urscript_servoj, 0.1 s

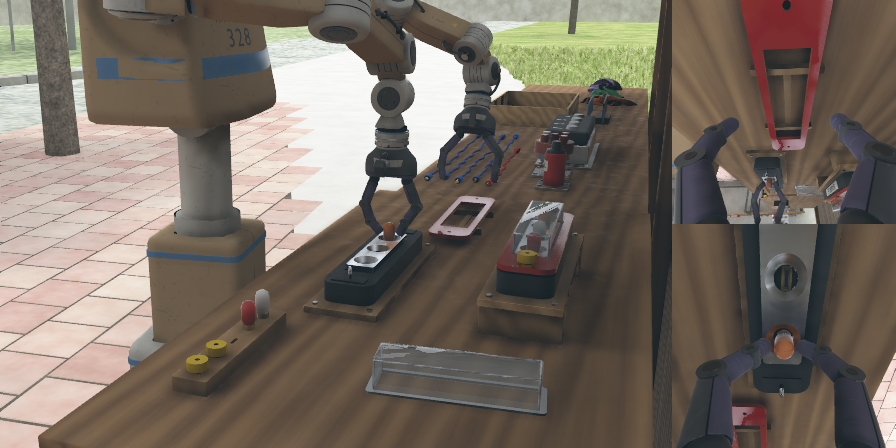R joints 86 -12 -116 71 -65 5 3, 359 -17 75, -1 0 -100, -99 15 1, 25, tips 0 -21 146, 0 20 146. L joints 86 28 -131 37 -50 53 -74, 481 351 97, -6 -40 -91, 99 -15 0, 98, tips 0 58 146, 0 -57 147. Torso joints 640. Base. Camera 546 -1359 476, -20 94 -28, 98 21 0
servoj([1.5056, -0.2083, -2.0170, 1.2341, -1.1354, 0.0809, 0.0569]) # right
rq_move(205) # right
set_thumb([0.000, -0.021, 0.146]) # right
set_index([0.000, 0.020, 0.146]) # right
servoj([1.4934, 0.4831, -2.2819, 0.6453, -0.8701, 0.9264, -1.2897]) # left
rq_move(57) # left
set_thumb([0.000, 0.058, 0.146]) # left
set_index([0.000, -0.057, 0.147]) # left
set_torso([0.640])
set_base([0.000, 0.000, 0.0000])

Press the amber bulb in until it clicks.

servoj([1.5339, -0.1987, -1.9941, 1.2637, -1.1571, 0.0902, 0.0716]) # right
rq_move(207) # right
set_thumb([0.000, -0.019, 0.146]) # right
set_index([0.000, 0.018, 0.146]) # right
set_thumb([0.000, 0.057, 0.147]) # left
set_base([0.000, 0.000, -0.0001])
